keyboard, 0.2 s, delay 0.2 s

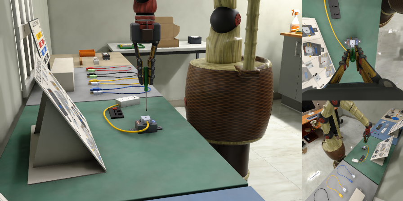R -20 236 1050, 0 100 0, 98 0 18, 16. Base. Camera 419, 0 29 96, 100 1 0

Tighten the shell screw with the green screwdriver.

> f8 w2 x9
